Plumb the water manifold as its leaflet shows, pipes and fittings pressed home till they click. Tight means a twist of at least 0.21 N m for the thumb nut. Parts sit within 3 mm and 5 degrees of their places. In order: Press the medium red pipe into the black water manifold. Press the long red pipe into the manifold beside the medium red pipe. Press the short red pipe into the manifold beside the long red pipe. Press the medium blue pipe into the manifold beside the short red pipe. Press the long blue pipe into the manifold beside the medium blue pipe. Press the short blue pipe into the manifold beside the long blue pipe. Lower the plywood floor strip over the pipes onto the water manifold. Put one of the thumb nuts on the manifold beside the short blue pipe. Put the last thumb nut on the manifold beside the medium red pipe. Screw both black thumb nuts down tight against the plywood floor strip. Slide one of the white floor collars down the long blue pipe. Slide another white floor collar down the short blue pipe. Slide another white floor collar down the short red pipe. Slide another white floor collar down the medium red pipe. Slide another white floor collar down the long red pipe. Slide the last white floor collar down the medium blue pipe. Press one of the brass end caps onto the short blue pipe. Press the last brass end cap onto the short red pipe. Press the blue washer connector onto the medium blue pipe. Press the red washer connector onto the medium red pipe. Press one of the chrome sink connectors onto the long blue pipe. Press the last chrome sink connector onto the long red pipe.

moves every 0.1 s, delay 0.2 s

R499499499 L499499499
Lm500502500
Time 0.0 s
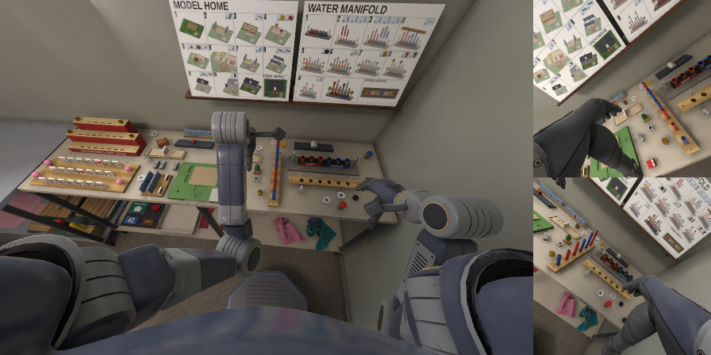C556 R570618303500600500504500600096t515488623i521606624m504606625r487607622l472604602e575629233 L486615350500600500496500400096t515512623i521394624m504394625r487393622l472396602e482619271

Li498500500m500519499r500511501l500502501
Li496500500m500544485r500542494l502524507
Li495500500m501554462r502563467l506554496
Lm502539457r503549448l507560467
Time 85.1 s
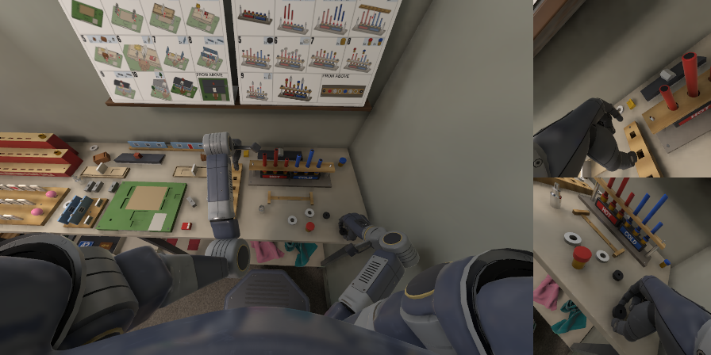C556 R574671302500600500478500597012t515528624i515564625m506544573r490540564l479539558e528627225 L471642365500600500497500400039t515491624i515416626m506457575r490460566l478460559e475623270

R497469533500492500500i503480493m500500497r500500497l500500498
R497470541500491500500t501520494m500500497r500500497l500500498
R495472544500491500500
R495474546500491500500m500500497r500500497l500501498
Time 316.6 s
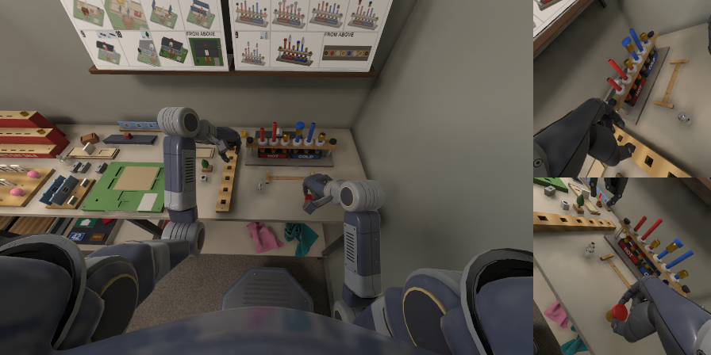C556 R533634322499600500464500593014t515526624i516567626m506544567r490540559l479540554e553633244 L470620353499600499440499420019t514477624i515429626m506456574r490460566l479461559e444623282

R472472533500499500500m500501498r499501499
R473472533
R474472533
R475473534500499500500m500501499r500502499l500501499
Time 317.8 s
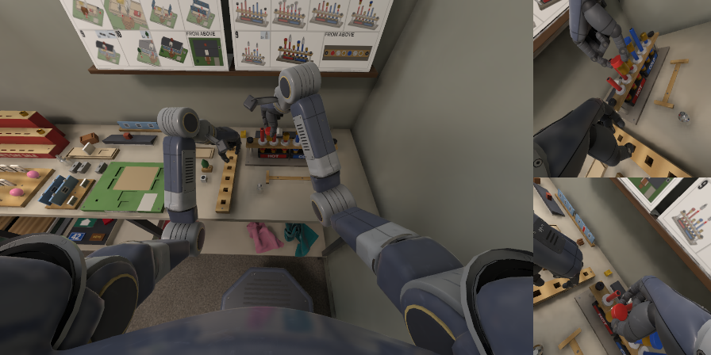C556 R500600370500600499461501592015t515526624i516567626m506545562r490543556l478542551e540600302 L470620352500600499440499420019t514477624i515429626m506456574r490460566l479461559e444623282

R496504511
R499507503
hold
R501500499t503517495
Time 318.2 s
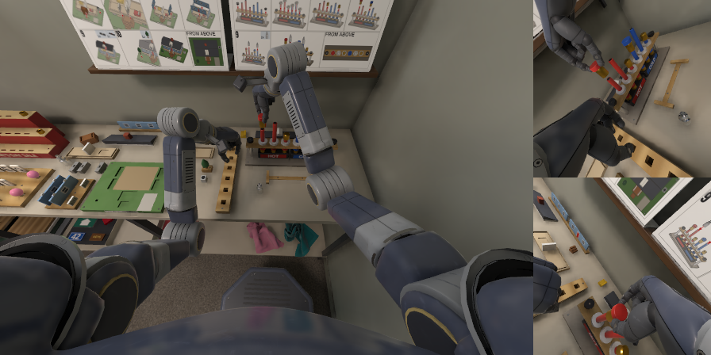C556 R496599379500600499461501592015t515526624i516567626m506545562r490543556l478542551e538596304 L470620352500600499440499420019t514477624i515429626m506456574r490460566l479461559e444623281

hold
hold
hold
hold
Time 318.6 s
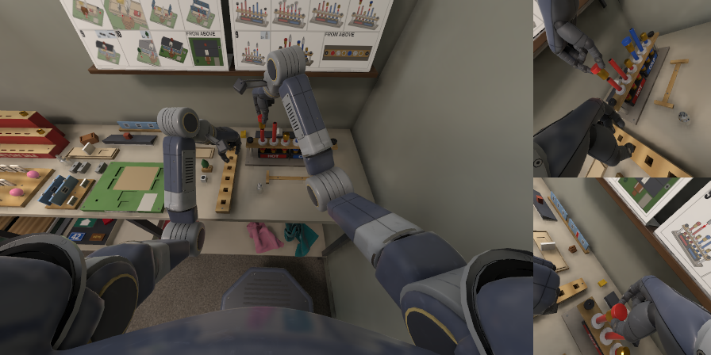C556 R496599379500600500461500592015t516526624i516567626m506545562r490543556l478542551e538596304 L470620352500600499440499420019t514477624i515429626m506456574r490460566l479461559e444623282

R501499499
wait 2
R501501498501500501500
R501504498
R501506498
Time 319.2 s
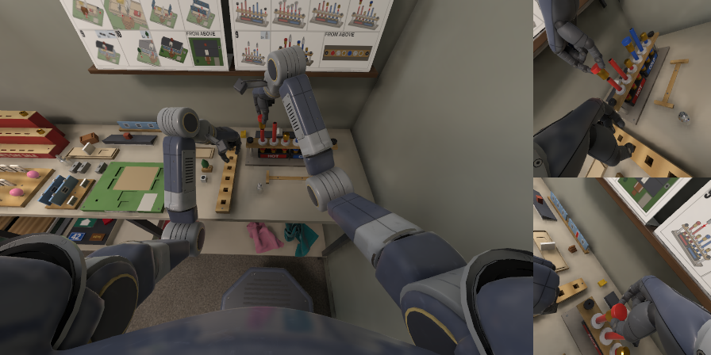C556 R496600379500600500461500592015t517526624i516567626m506545562r490543556l478542551e539597304 L470620352500600499440499420019t514477624i515429626m506456574r490460566l479461559e444623282

R501506499501500500500
R501506499
R500506499
R500503499
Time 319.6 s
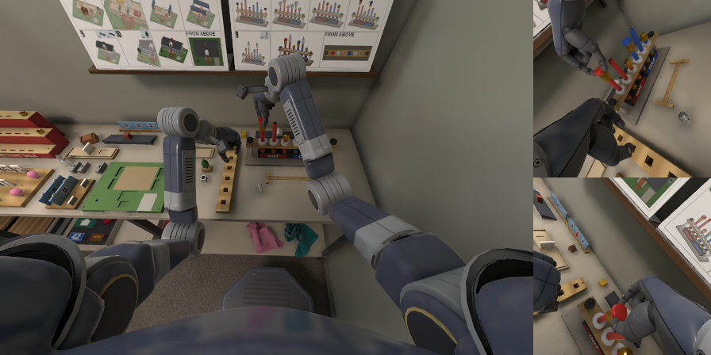C556 R496603379499600501461499592015t517526624i516567626m506545562r490543556l478542551e539599302 L470620352500600499440499420019t514477624i515429626m506456574r490460566l479461559e444623282

hold
hold
R501505499t501521494i502479493
R501508499t502530489i504470487m500500501l500499501
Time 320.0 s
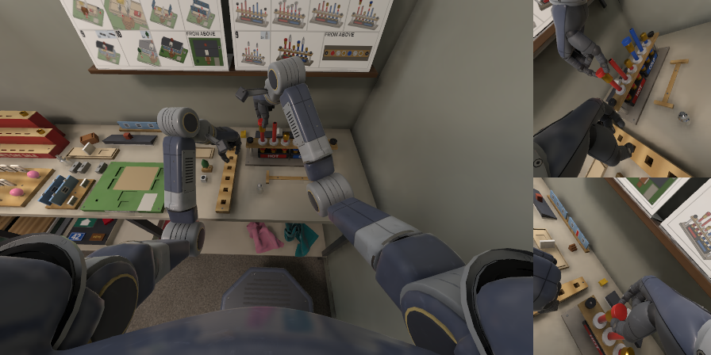C556 R496603379499600501461499592015t517526624i516567626m506545562r490543556l478542551e539600302 L470620352500600499440499420019t514477624i515429626m506456574r490460566l479461559e444623282

R501511499t503531488i506469487
R500511499t502532488i504468486
R501512499t504532488l501500500
R501513499
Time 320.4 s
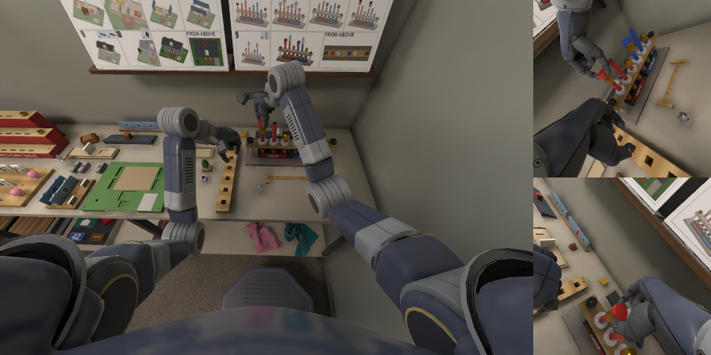C556 R496606379499600502461498592014t516527624i515566625m506545563r490543556l478541551e540601302 L470620353500600499440499420019t514477624i515429626m506456574r490460566l479461559e444623282

R501513500
hold
R501505499
R501500499
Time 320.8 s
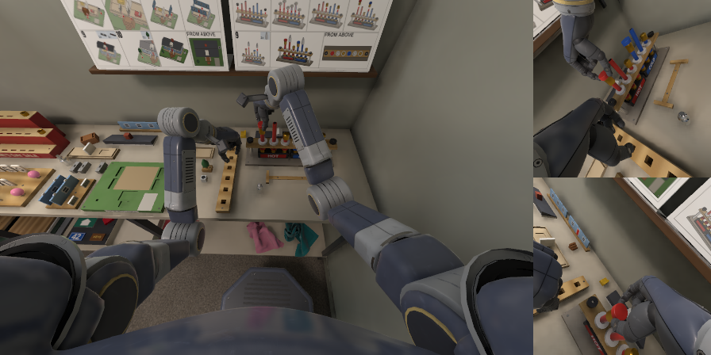C556 R496607379499600502461497592014t516527624i517566625m506545563r490543556l478542551e540602301 L470620353500600499440499420019t514477624i515429626m506456574r490460566l479461559e444623282

R501497499
R501496499
R501496499
hold
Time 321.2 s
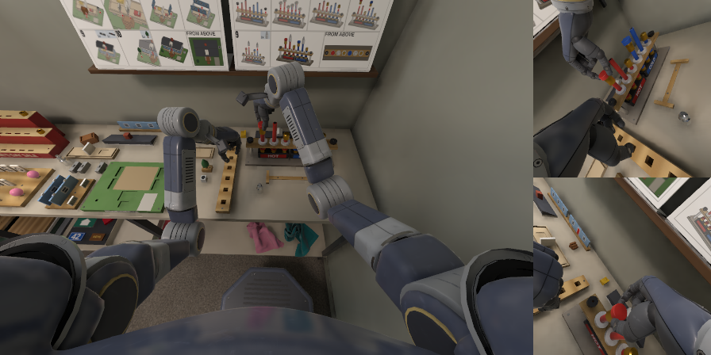C556 R496606378499600501461499592014t516526624i518566625m506545563r490543556l478542551e540601301 L470620352500600499440499420019t514477624i515429626m506456574r490460566l479461559e444623282

hold
R501498499t503525492i502476491m500500499
R501500499t501509498i500492498m500500499
Rt500499500i500501500m500500501
Rt500498500i500502500m500500501
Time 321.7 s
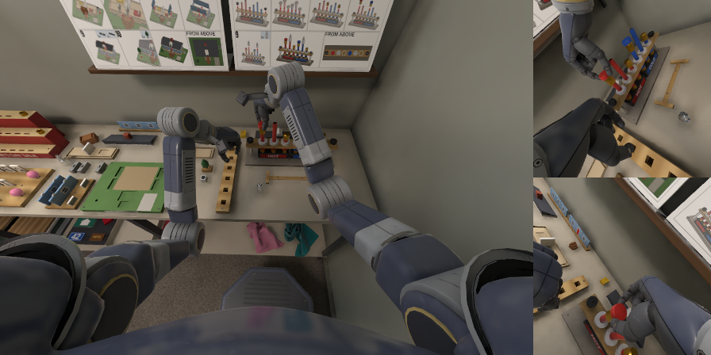C556 R496606379499600501461499592015t516526624i518566626m506545563r490543556l478542551e540601301 L470620352500600499440499420019t514477624i515429626m506456574r490460566l479461559e444623282

Rt500497500i500503500
Rt500496500i500503500
Rt499495500i499505500m500499504r500498503l500500503
R500500498t499497500i498503500m500498507r500497504l500499503
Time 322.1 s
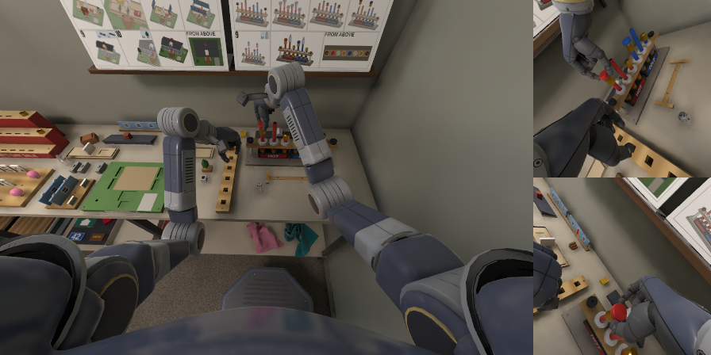C556 R496606379499600501461499592020t516522624i518570626m506545564r490543556l478542551e540601301 L470620352500600499440499420019t514477624i515429626m506456574r490460566l479461559e444623282

Ri498502500m500498508r500498506l501498506 L500499499
R500492499t500495500i499506500m500500505 L496499504
R500483498t499495500m500500503l500500503 L490499511
R496482492500499501500m500500502r500500502l500500502 L483499519
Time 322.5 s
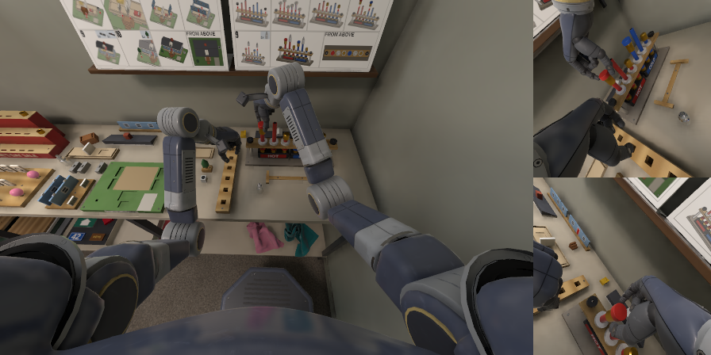C556 R496605379499600501461499592026t516518625i516575626m506543572r490540562l479539557e539601301 L469620353500600499440499420019t514477624i515429626m506456574r490460566l479461559e444623282

R490486483499499501500r500500502 L477500525501500500500
R487495471499499501500t500499500r500500502 L479500522
R487506461499498502500i499501500r500500502l500500501 L486499515
R491518457498498502500 L493498507
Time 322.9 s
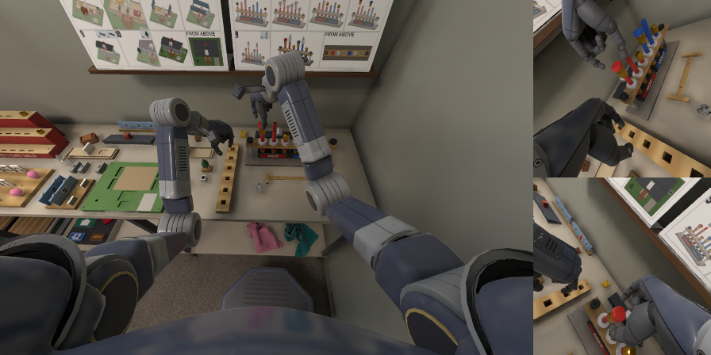C556 R492600371498600501460499591032t515515624i516579626m506543574r490540565l478539559e538601301 L460620363500600499440499420019t514477624i515429626m506456574r490460566l479461559e441619287

R496526458498498502500
R500531461498497502500
R503533464498497502500
R505535466498498502500
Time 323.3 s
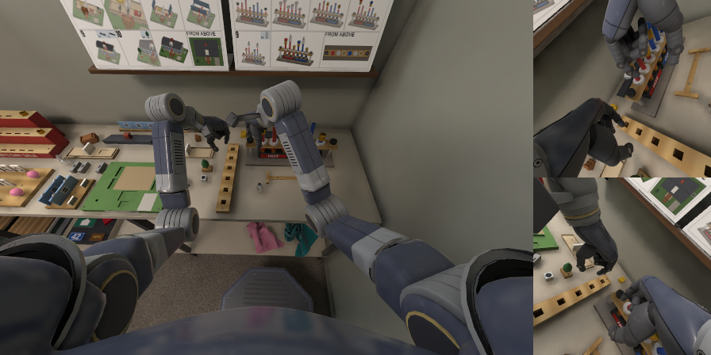C556 R489610353495600498456499590032t515514625i515579626m506543574r490540566l478539560e540614289 L458620365500600500440500420019t514477624i515429626m506456574r490460566l479461559e441618289

R507537468498498502500
R508535472498498502500
R508531476
R506523484499499501500
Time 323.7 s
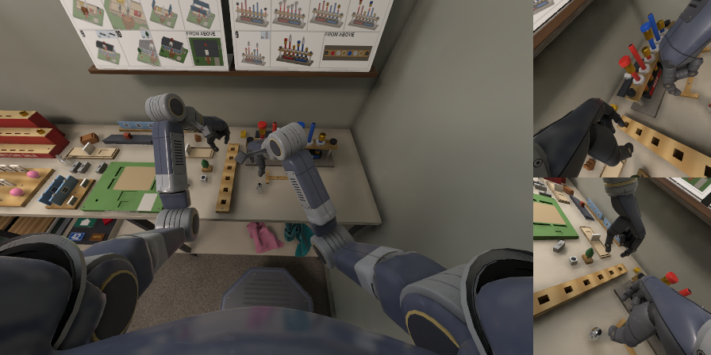C556 R492626340491600496453500589032t515514625i515579626m506543574r490540566l478539560e545626273 L458620365500600500440500420019t514477624i515429626m506456574r490460566l479461559e441618289

R504514491
R502506496
hold
hold
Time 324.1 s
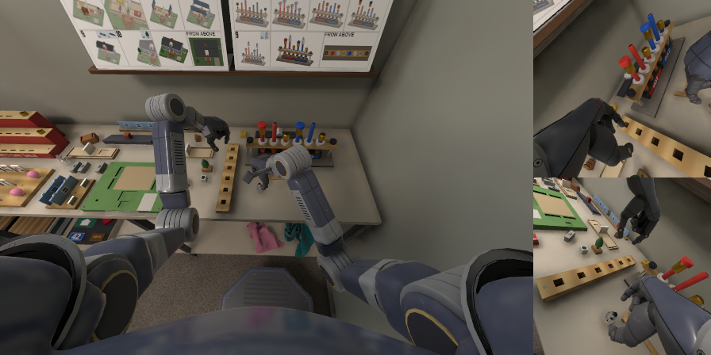C556 R493634335490599495453500588032t515514625i515579626m506543574r490540566l478539560e548629265 L458620365500600500440500420019t514477624i515429626m506456574r490460566l479461559e441618289

R500506500t500503500i500497500
R500514500500499499500t500505500i500494500
R501519499t500505500i500494500
R501521499t500505500i500493500
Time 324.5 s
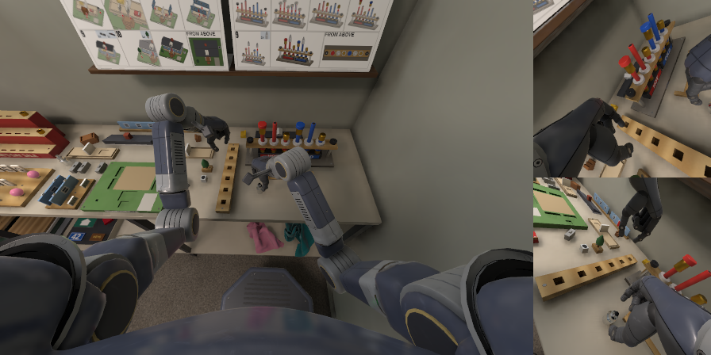C556 R493637335491599495452501588028t515517625i515576626m506543574r490540566l478539560e548629263 L458620365500600500440500420019t514477624i515429626m506456574r490460566l479461559e441618289

R501518499t500504500i500493500
R500514499t500504500i500493500
R500508499t500504500i500493500
R500504499t500505500i501493500
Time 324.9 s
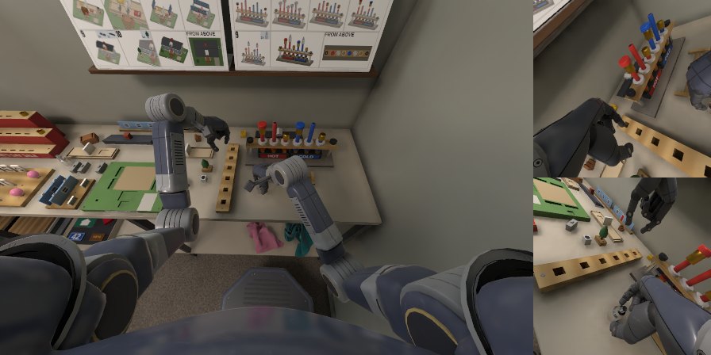C556 R493644335491599494452501588020t515521625i515569626m506543574r490540566l478539560e549631260 L458620365500600500440500420019t514477624i515429626m506456574r490460566l479461559e441618289

Rt500505500i501493500
Rt500505500i500498500
Rt500504499i501494498
Rt501510497i502488496m500500498r500500498l501500498
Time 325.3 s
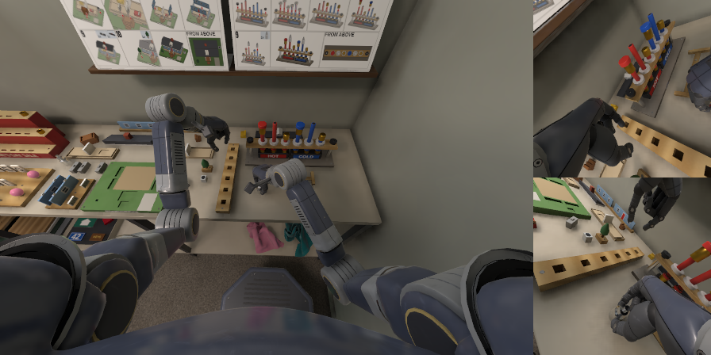C556 R493646335491599495452501588012t515526625i515563627m506543574r490540566l478539560e550631259 L458620365500600500440500420019t514477624i515429626m506456574r490460566l479461559e441618289

Rt501516495i503482493m500500497r500500497
Rt502518495i503482494m500500497r500500497l501500497
R501498499m500500497r500500497
R503490501m500500497r500500497l501500498
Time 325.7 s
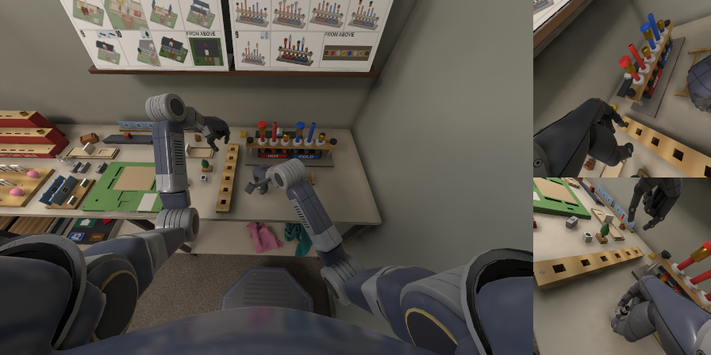C556 R493646335491599494452501588011t515527624i516561625m507543571r490540563l479540557e550631259 L458620365500600500440500420019t514477624i515429626m506456574r490460566l479461559e441618289

R506479505500501500500m500500497r500500497l500500498
R513469511500504500500t502518495m500500497r500500497l500500498
R519462517500506500500
R523459521500506500500m500500497r500501497l500501498
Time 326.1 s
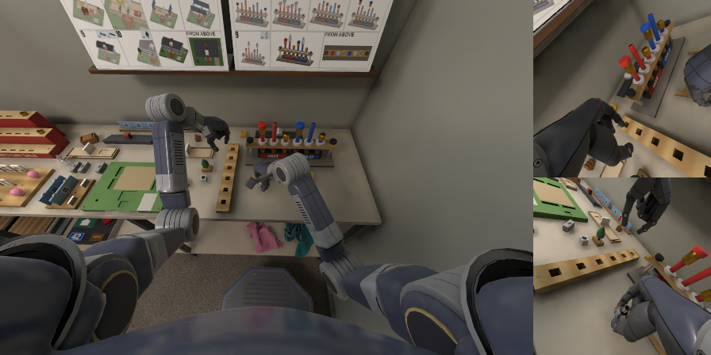C556 R496638338491599495454501589011t515527624i517561626m507544568r490540560l479540555e549630264 L458620365500600500440500420019t514477624i515429626m506456574r490460566l479461559e441618289

R525458523500506500500
R527459523500506500500
R528460524500507500500m500501498r500501499l500501498
R530462525500507500500
